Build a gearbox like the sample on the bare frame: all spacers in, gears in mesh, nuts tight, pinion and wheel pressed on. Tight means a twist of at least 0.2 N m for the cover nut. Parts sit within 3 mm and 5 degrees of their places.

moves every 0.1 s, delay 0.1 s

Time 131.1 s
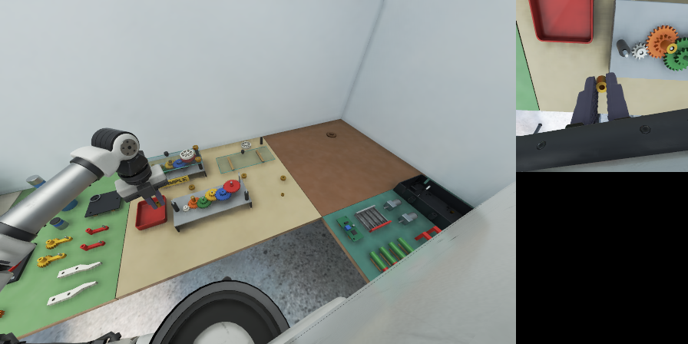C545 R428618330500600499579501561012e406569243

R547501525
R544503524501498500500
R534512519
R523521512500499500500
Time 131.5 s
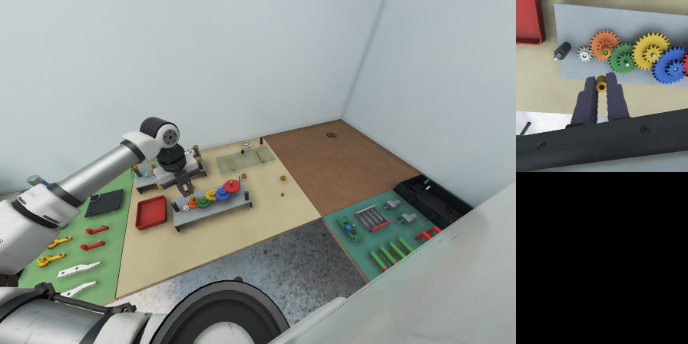C545 R448618341500600499577500563012e407567261

R511522506
R504517502
R500509500
hold
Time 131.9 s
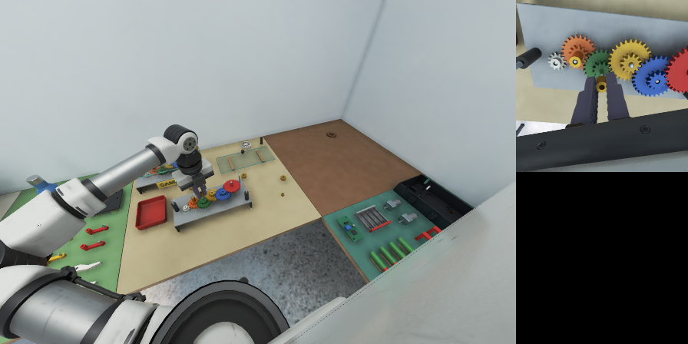C545 R454627344500600499577500564012e408570267

hold
R500500500
hold
R500502500
R500504500
R500505500
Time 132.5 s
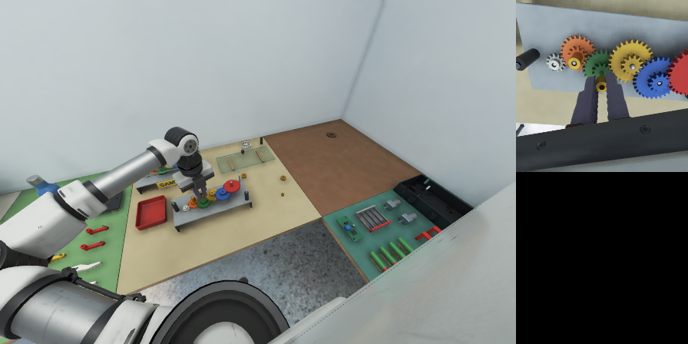C545 R454628344500600499577500564012e408571267

R500504500
R500505500
R500506500
R500506500
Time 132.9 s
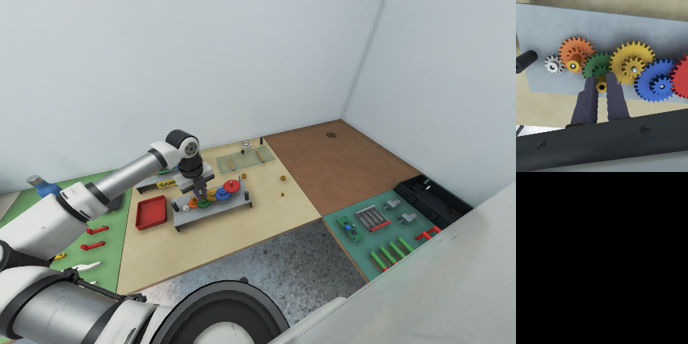C545 R454630344500600499577500564012e408572267

R500505500
R500505500
R500505500
hold
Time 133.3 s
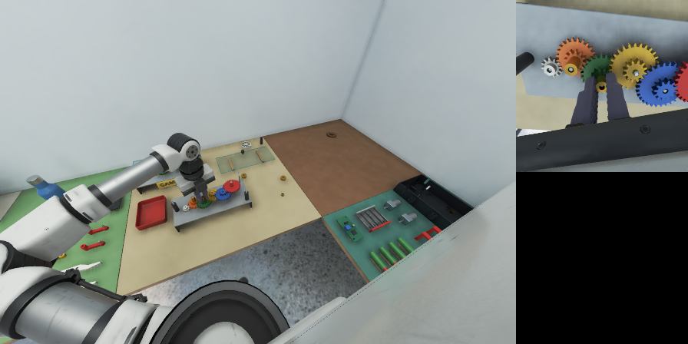C545 R454632344500600499577500564012e408573267

hold
hold
R500501500500500500514
R500501500500500500510
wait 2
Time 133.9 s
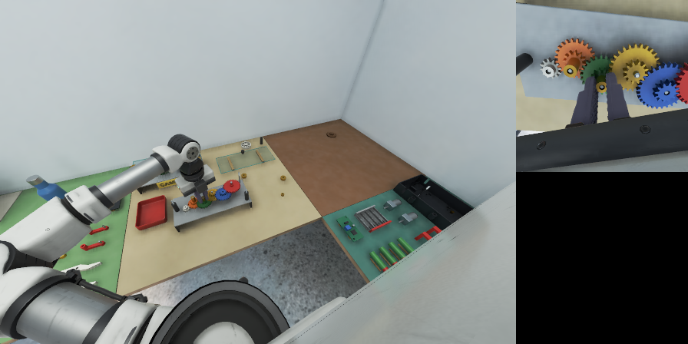C545 R454633344500600499577500564012e408573267

hold
hold
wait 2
R500486500
R504472501e502491504
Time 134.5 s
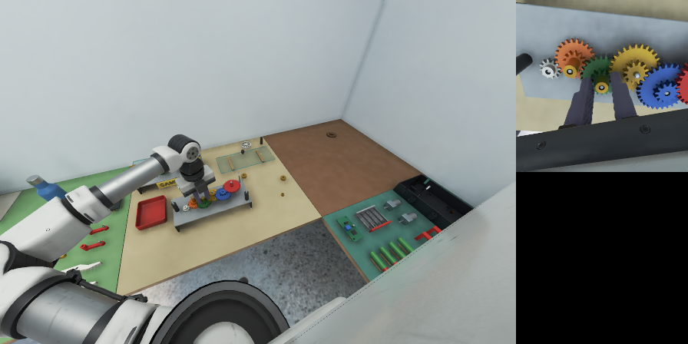C545 R454633344500600499577500564022e408573267

R519468505e505487514
R536473509500500500508
R548484512
R553495513
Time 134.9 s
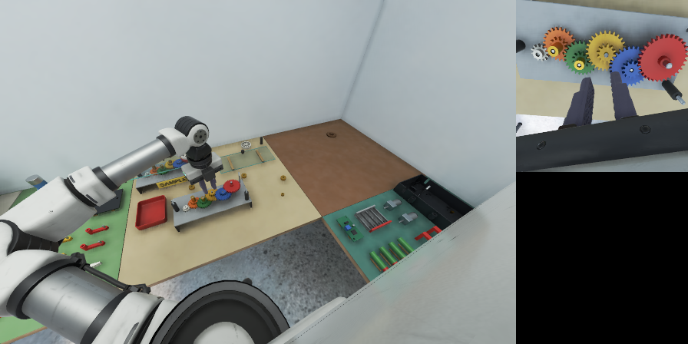C545 R464620346500600499577501564022e410568272

R554500514
R554500514
R555500514
R555500514
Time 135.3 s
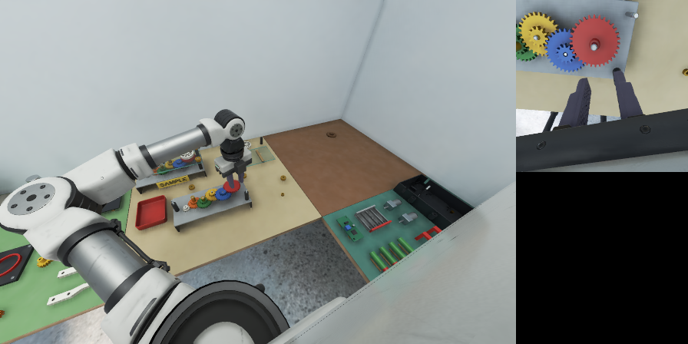C545 R485620351500600499577501564030e419564291

R554501514
R553504513
R553510513
R551517512
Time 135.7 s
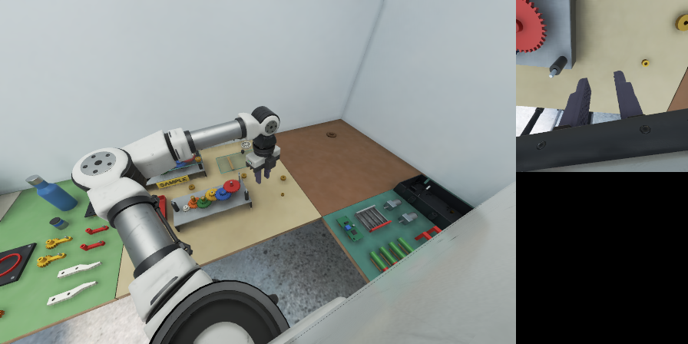C545 R511621358499600499577501564030e433563309

R544528511
R534537509
R522540506
R511538503
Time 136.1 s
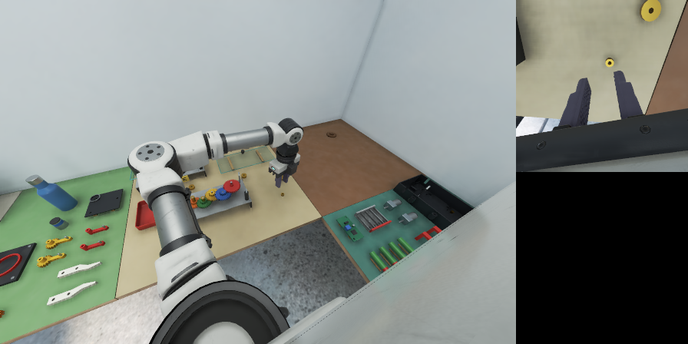C545 R527632362499600499577502564030e447568321

R503531501
R500521501
R500510501
R500503500
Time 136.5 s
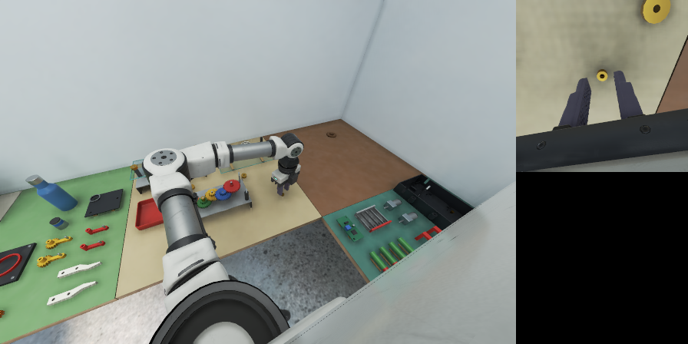C545 R530645363500600499577501564030e450575324

hold
hold
R499506500
R499511500
R499511500
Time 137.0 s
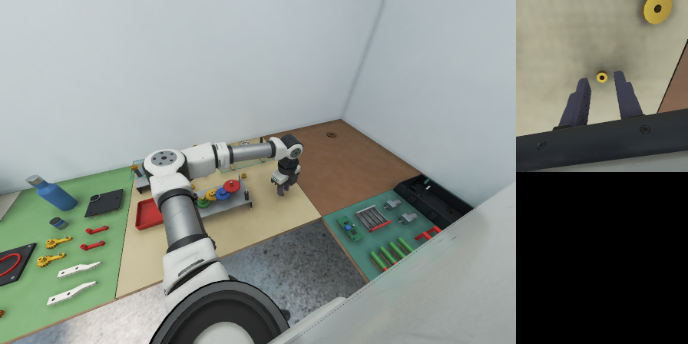C545 R530647363500600499577501564030e449575324

R500508500
R500505500
R500503500
R500502500
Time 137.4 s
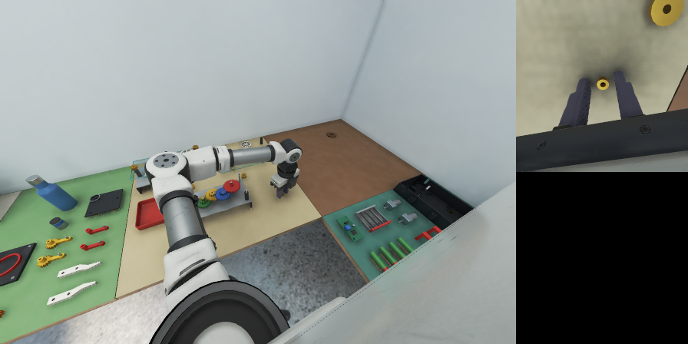C545 R530650362500600499577501564030e450577324

hold
hold
R500500500500500500470
hold
hold
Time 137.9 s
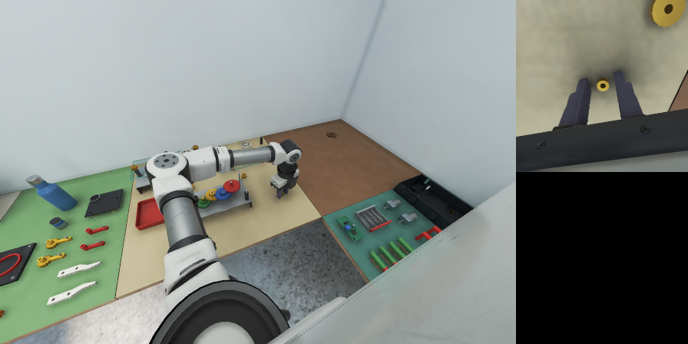C545 R530651362500600499577501564030e450578324

hold
hold
hold
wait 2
R500487500
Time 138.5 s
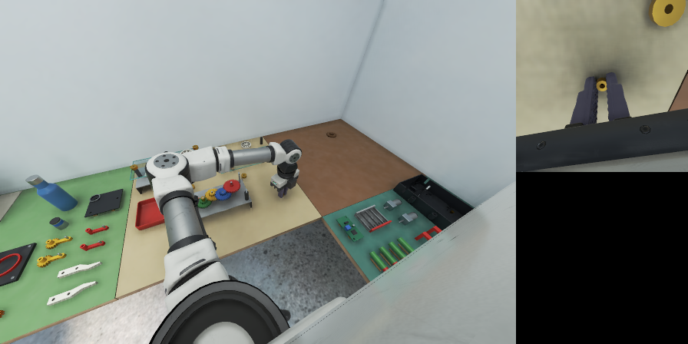C545 R530651362500600499577501564013e450578324

R498472500
R494460498
R488455497
R479455496
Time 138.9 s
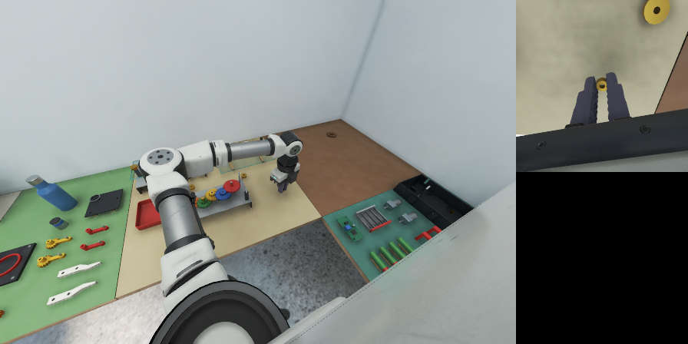C545 R528641362500600499577501564013e448572323

R469459495e476483480
R461468494e470490475
R455477492e468492471
R451485492
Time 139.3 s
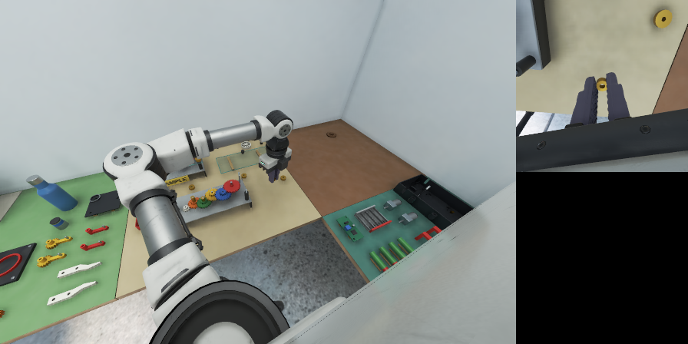C545 R516623360500600499577500564013e438565314

R449491492500500500500
R449496492
R448499491
R448500491
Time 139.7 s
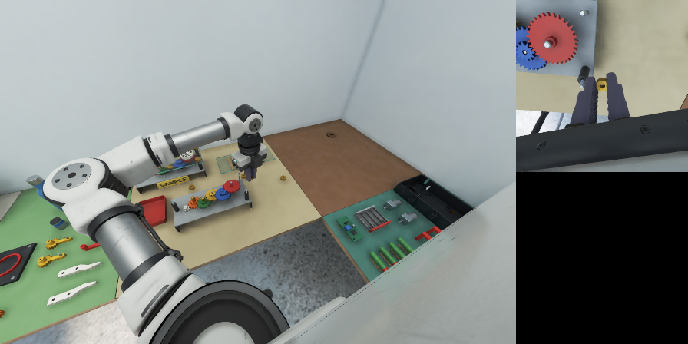C545 R497619357500600500577500564013e425564300

R448500491
R449501492
R451504492
R462512494
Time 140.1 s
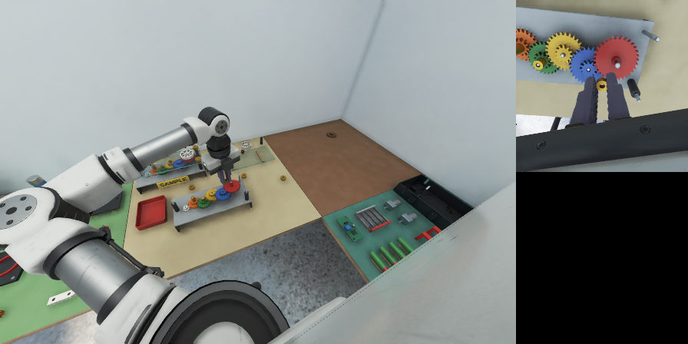C545 R475619354501600499577500564013e415565284

R475520496
R488522498
R496518499
R500510500
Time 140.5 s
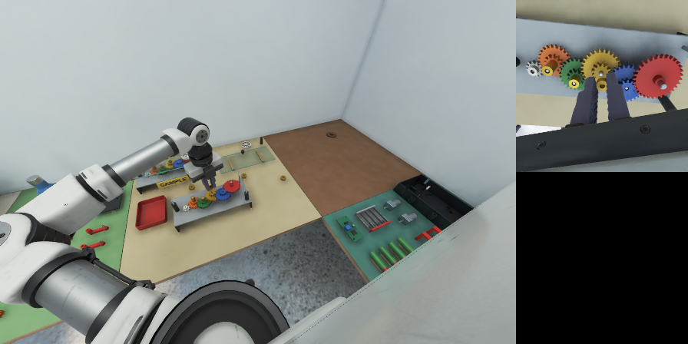C545 R461626351501600499577500564013e411570276

hold
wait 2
R500500500
R500502500
R500503500
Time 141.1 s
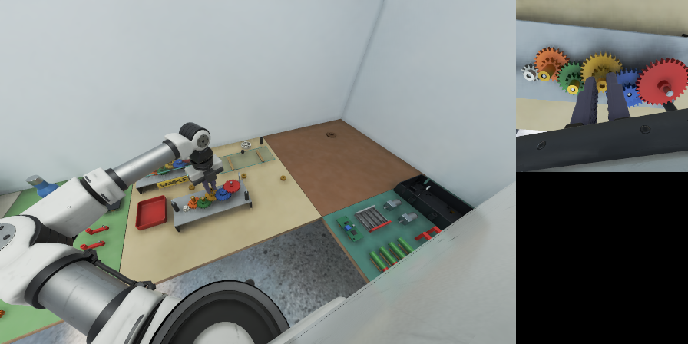C545 R461628351501600499577500564013e411571276

R500504500
R500505500
R500505500
R500504500
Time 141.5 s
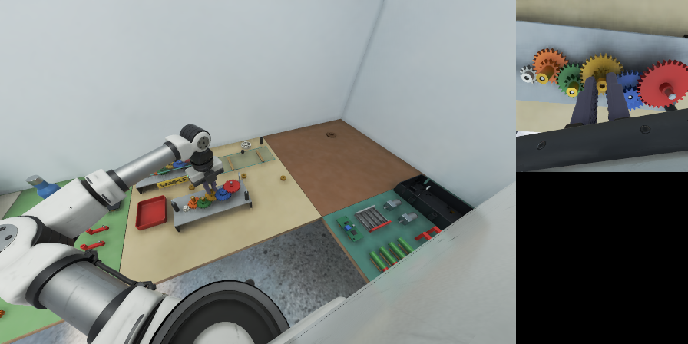C545 R461630351501600499577500564013e411572276

R500503500
R500502500
R500501500
hold
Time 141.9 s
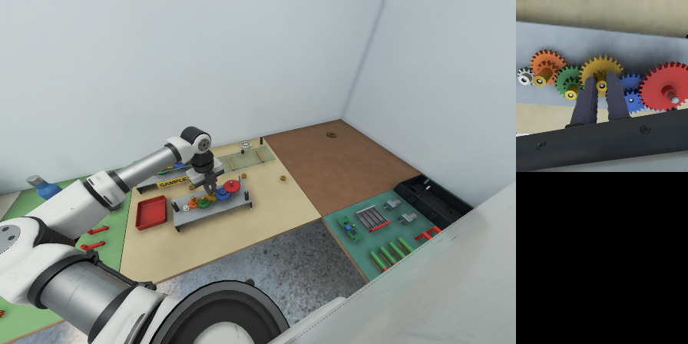C545 R461631351501600499577500564013e411572276

hold
R500500500500500500514
R500500500500500500509
hold
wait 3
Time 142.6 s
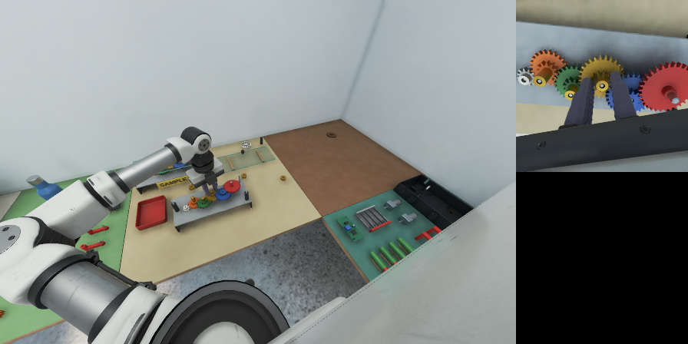C545 R461632351501600499577500564022e411572276

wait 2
R500492500
R500485500
R500484500
R501489500
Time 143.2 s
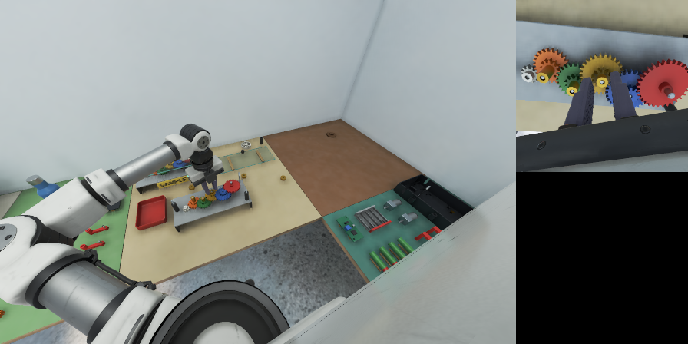C545 R461628351500600500577500564022e411571276

R500494500
R500498500
hold
hold
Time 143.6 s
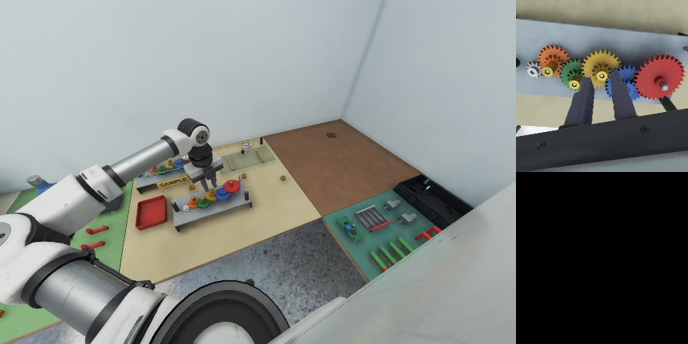C545 R461625351500600500577500564022e411569276

B504499497
B516497488
B532494475
B545491464
B552489458
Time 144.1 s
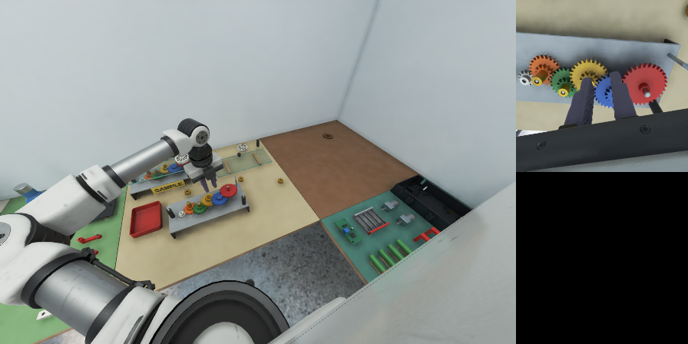C545 R461625352500600500577500564022e411569280

B551489459
B544491465
R500499499 B531494475
B515498488
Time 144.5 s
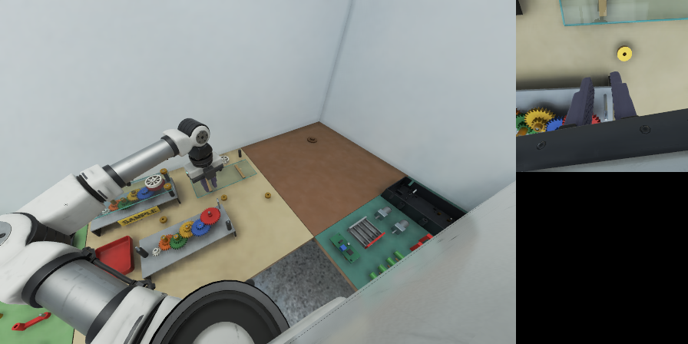C546 R461625351501600499577500564022e411569279

hold
hold
hold
hold
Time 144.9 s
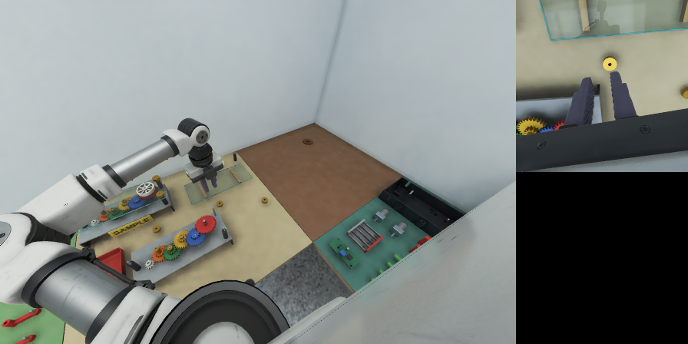C545 R461625351500600499577500564022e411569276

hold
hold
R502496511
R505493524
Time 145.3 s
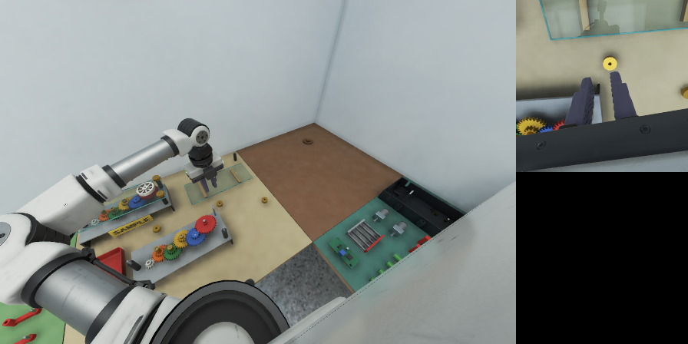C545 R461625351500600499577500564022e411569276

R508497537
R509503547500500500510
R510506552
R510507553
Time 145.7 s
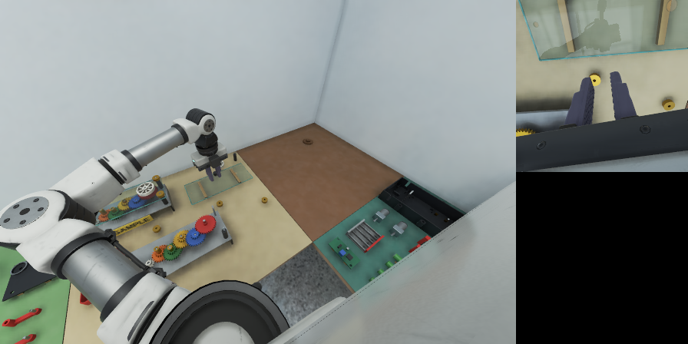C545 R464624366501600499577500564022e417569289

R510508553
R510508553
R510507553
R510507553
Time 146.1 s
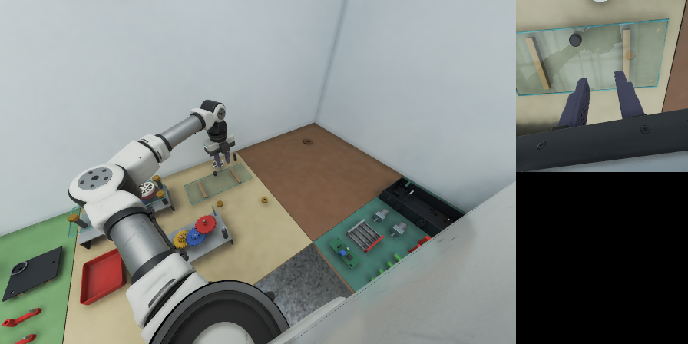C545 R468627389501600499577500564032e430571307

R510507552
R510508550501500501500
R509511544
R507514534
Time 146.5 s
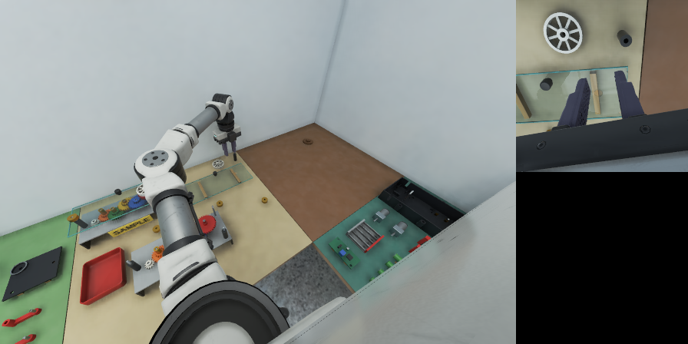C545 R472630411501600498577501564032e450574324

R503516519
R500516507
R499510502
hold
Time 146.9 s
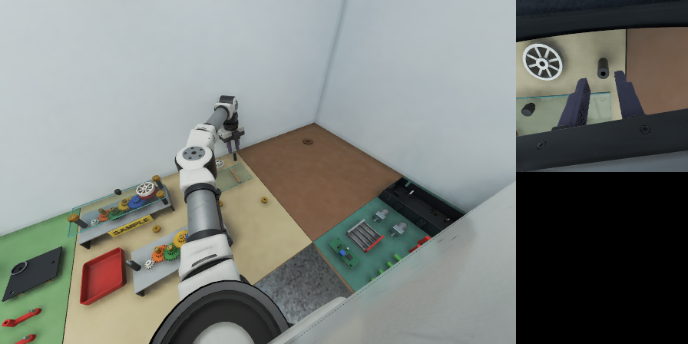C545 R474637420500600499577501564032e465578331

hold
hold
R500506500
R500512501
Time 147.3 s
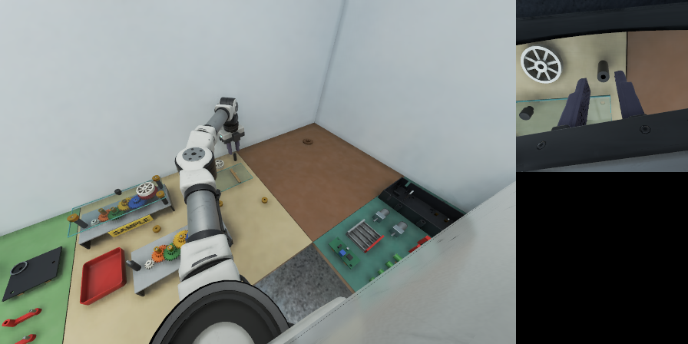C545 R474638421500600500577500564032e464578331

R500516501
R501516501
R500512500
R500507499
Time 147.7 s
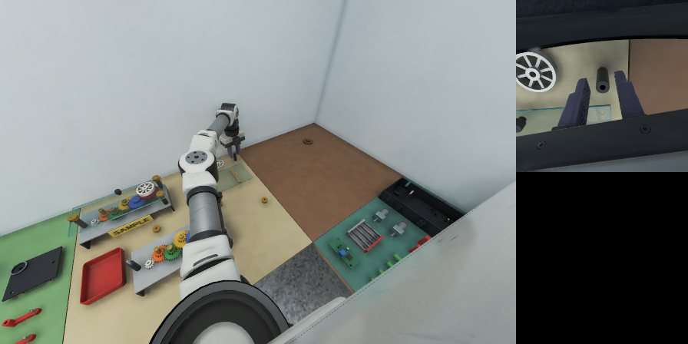C545 R475644421500600500577500564032e465581331

hold
hold
hold
R500500501500500500468
hold
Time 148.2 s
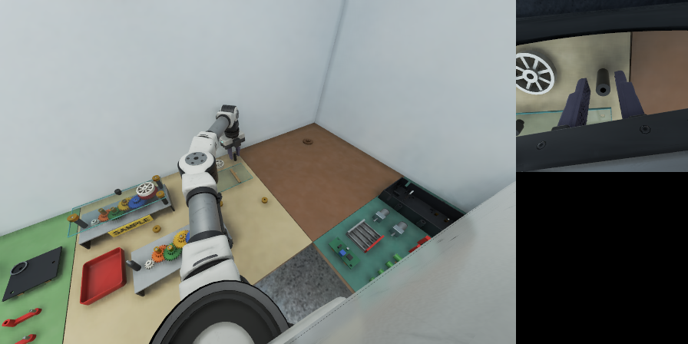C545 R474645421500600500577500564032e465582331

hold
hold
hold
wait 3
R499489494500501500500
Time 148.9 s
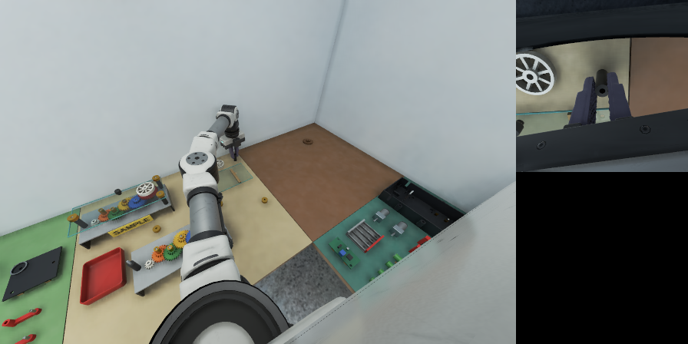C545 R475645421500600500577500564015e465582331

R499478486500503500500
R497475472500505500500
R496480459500507500500
R495483451499508499500
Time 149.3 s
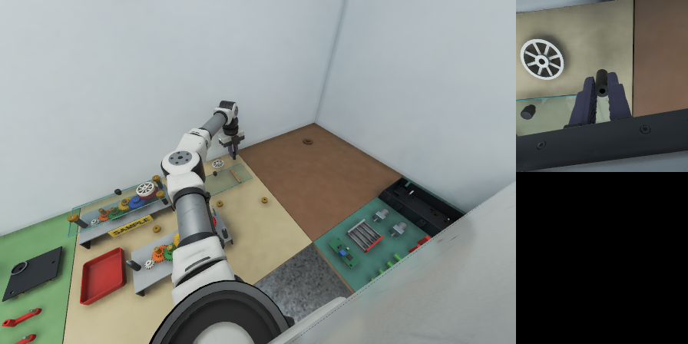C545 R474639417499600500579500562015e454578326

R495483448499508499500
R495483447499508499500
R495482448499509500500
R495483448499509500500
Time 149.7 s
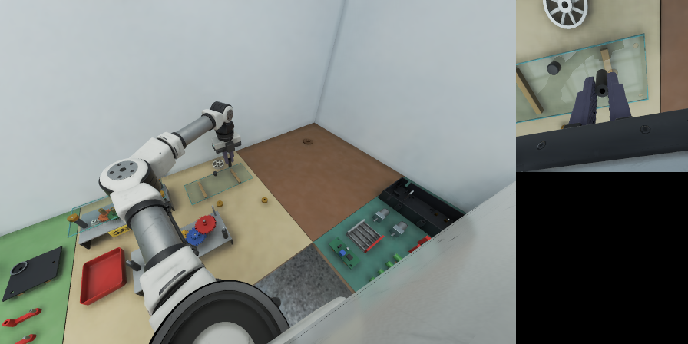C545 R472631393500600501586500551015e433572311

R495483448499508500500
R495483448499508499500e474494462
R495483448498509499500e476496461
R494483448498509500500
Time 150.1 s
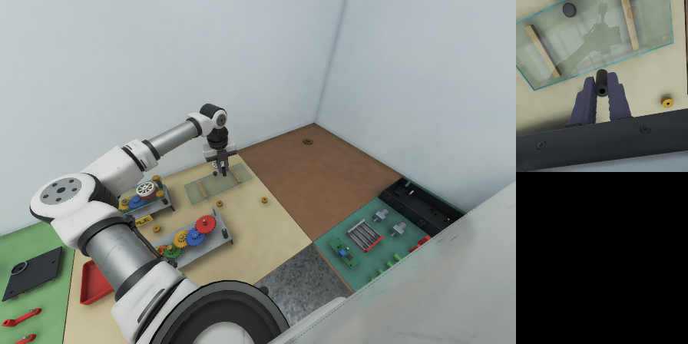C545 R470623370500600501592500540015e420568294

R495482448499509500500
R495483448499509500500
R495484449499508499500
R496490455499507499500
